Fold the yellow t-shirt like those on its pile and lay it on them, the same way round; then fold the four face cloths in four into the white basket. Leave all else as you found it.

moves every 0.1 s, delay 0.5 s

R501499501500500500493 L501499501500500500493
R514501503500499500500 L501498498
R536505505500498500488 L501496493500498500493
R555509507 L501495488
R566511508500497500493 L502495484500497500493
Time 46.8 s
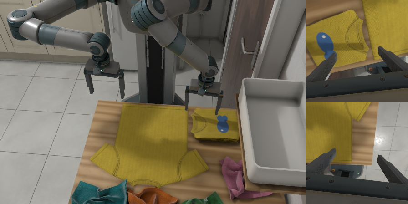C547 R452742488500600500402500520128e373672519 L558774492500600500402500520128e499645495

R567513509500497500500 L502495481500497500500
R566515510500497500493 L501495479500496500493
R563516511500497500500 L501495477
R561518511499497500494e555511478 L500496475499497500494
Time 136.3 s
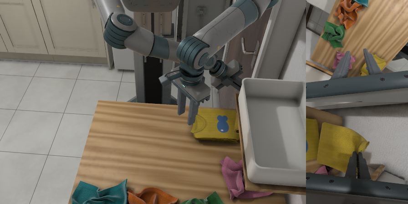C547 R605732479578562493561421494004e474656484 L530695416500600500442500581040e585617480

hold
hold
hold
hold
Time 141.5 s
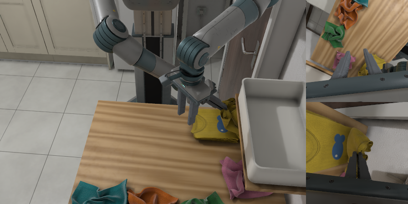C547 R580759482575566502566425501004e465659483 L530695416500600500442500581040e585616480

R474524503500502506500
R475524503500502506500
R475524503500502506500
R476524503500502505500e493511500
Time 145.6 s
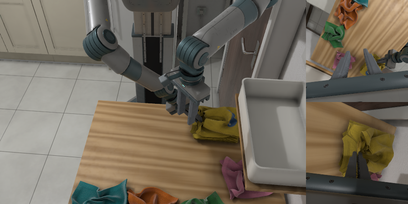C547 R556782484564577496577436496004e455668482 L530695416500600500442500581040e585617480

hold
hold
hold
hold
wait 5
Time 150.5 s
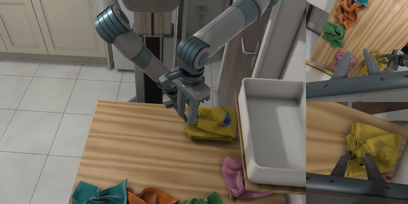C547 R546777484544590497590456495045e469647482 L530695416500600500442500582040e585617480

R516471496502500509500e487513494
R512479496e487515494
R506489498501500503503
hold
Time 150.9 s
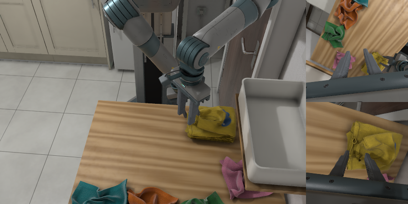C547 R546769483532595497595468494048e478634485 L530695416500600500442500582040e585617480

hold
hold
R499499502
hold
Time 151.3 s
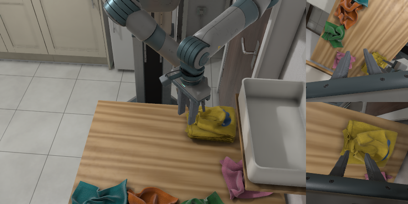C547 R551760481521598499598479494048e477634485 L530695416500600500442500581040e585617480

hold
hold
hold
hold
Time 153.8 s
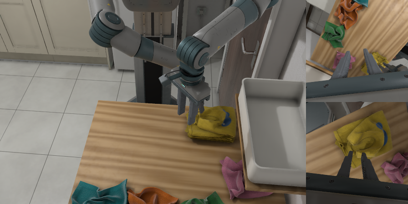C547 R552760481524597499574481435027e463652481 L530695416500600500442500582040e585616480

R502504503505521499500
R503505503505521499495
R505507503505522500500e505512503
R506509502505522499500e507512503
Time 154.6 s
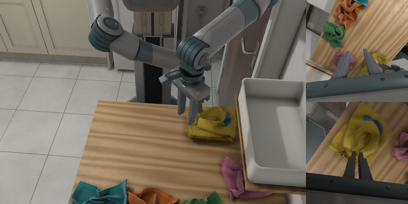C547 R553762482526597498535489407009e461657481 L530695416500600500442500582040e585617480

R504515502504515500500
R504515501502509500500
R502517501
R502518500
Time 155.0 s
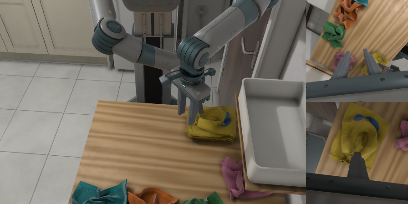C547 R556766483526597498511495401000e464661482 L530695416500600500442500581040e585617480

R501519501
R500518501e499525507
R499513501e497523506
R499508501
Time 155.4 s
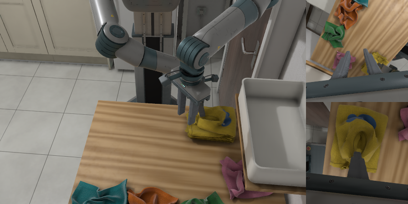C547 R558771483525597498492500400000e466666484 L530695416500600500442500581040e585617480

hold
R499500501
hold
hold
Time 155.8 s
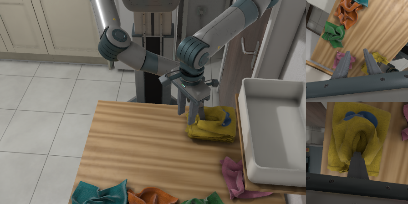C547 R559778483525597498491500400000e467672486 L530695416500600500442500582040e585617480

R499499501500500500510
R498499501
hold
hold
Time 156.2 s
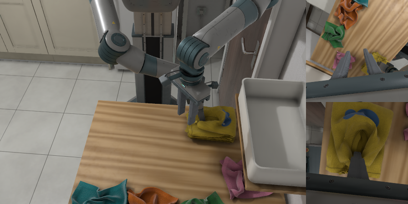C547 R559780483525597498491500400000e466676487 L530695416500600500442500582040e585617480

R498499501500500500510
R498499502
R497500502500500500510
R497500502
R496500502500500499510
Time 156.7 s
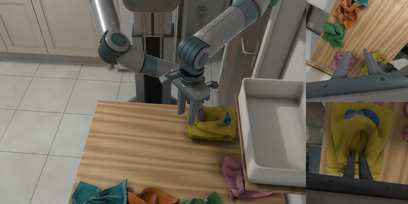C547 R559780483525597498491500400010e466676487 L530695416500600500442500581040e585617480

R496499502
R496499502500500500510
R496499502
R496499502499500500509
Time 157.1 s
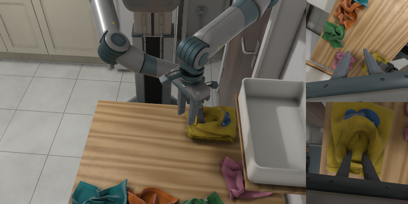C547 R558780483525597498491500400030e466676487 L530695416500600500442500581040e585617480

R495499502
R494499502500500500508
R493499503
R493499503500500500509
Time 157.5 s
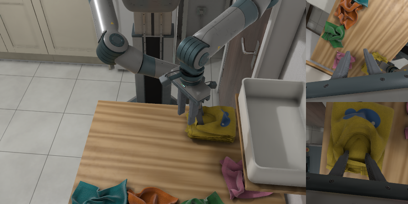C547 R557780483526597498491500400050e464676486 L530695416500600500442500581040e585617480

R493499503
R494500502
hold
hold
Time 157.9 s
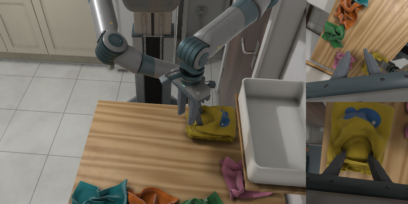C547 R556780483526597497491500400066e463676486 L530695416500600500442500581040e585617480

hold
hold
R495499502500500500504
R492499502500500500507
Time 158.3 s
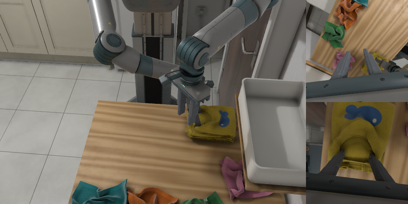C547 R554780484526597498491500400075e461675486 L530695416500600500442500582040e585617480

R490499503
R489499503500500500503
R489499503
R489499503500500500503
R489499502
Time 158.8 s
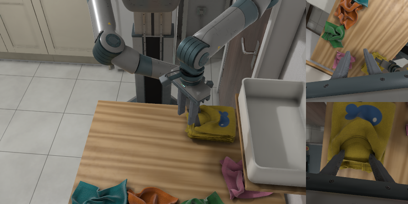C547 R554780484526597498491500400079e461676485 L530695416500600500442500581040e585617480

R490499503
hold
hold
R498499502
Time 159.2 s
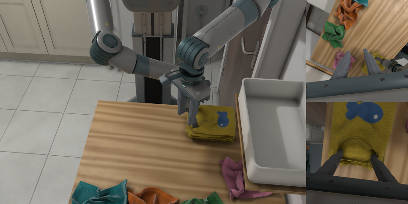C547 R551780485526597498491500400085e458675485 L530695416500600500442500581040e585617480

hold
hold
hold
hold
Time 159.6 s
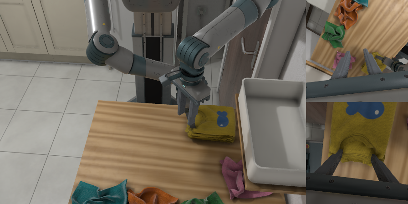C547 R548780485526597498491500400088e455675484 L530695416500600500442500581040e585617480

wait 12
R497499501500500500505
R495499501500500500510
R494499501e497497499
R494498502
R494491502
R494483502500501500497
R492475501501503500500
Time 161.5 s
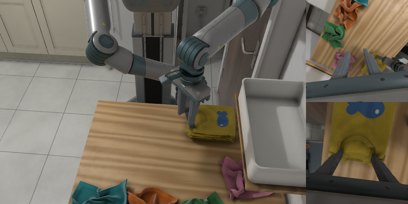C547 R547780485526597498491500400093e455675484 L530695416500600500442500582040e585617480

R488470501501506500494
R481467499502508500500
R476465499502509500500e472475492
R470462498503510500500
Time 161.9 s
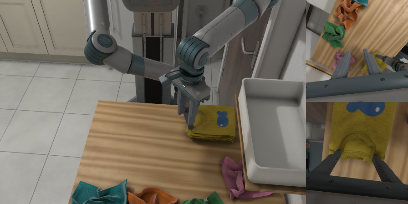C547 R546779485526597498491500400098e454674484 L530695416500600500442500582040e585617480

R467462498503509500500
R474472498502507500500
R484484499501504500497
R494494501
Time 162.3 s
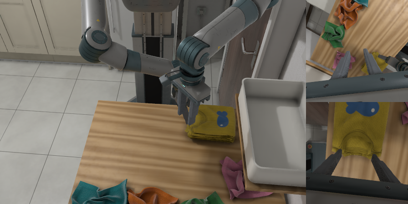C547 R542771485526597497486501401092e449669482 L530695416500600500442500581040e585617480

hold
hold
hold
hold
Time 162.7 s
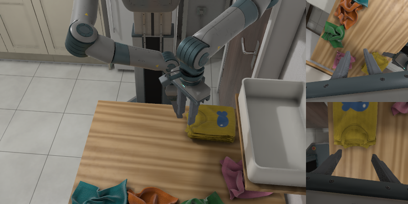C547 R533759484526597497475504403092e438660479 L530695416500600500442500581040e585617480

hold
R486497487500500501496 L495507502496504499500
R473494473500500502492 L492515502491509498500
R462492460501500504500 L488522503487512498500
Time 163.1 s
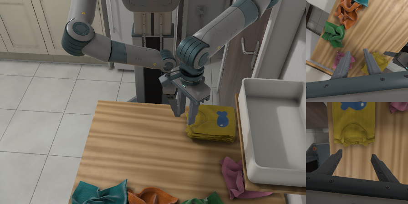C547 R532758484525597497474504404089e437659479 L530695416500600500442500581040e585617480

R458491457501500504495e475484500 L487524503486514497500
R457491456501500505500 L486524503486514498500
R457490455500501505496 L487524503486514497503
R457491456500501505500 L487524503486514498500e501505499
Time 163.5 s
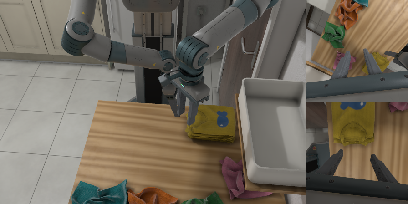C547 R530758482525597497474504403081e437659479 L529696416500600498444502583040e585617480

R458490456500501504495 L487524503486514498500
R457491456500501505500 L487524503486514498500
R458491456500500505495 L487524504486514498500
R458491456500500505500 L487525504486514497500
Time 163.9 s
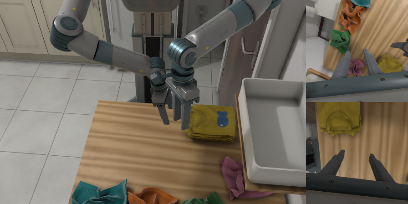C547 R517755467520598498474504404072e428654479 L525704416502599483457516589042e588618481

R458491456500500505496e493497501 L488525503486515497500
R457491456500501505500e495497501 L487524503486515498500
R457491455500501505495e499499500 L487524503486514498500
R458490455500501505500e502499500 L487524503486514498500
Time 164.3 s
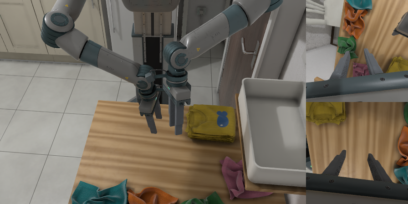C547 R504753453515599499473503404062e421651480 L521712416501595467472532591043e589619481

R459490456500501504496 L487525503486514498500
R458490456500500505500 L487525503486514498500
R458491456500500505495 L487524503486514498500
R458491456500500505500 L488524503486514497500
